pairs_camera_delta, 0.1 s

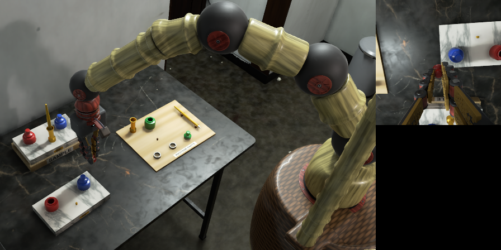R -297 89 1308, -11 69 71, -71 45 -55, 13. Base. Camera 1899, 11 -69 -71

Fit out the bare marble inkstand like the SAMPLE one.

position x=-32 y=+28 z=-31 rotation rx=+0.5 ry=-2.8 rz=-2.8 grip=-7 | base forward=+0 left=+0 turn_left=+0.0
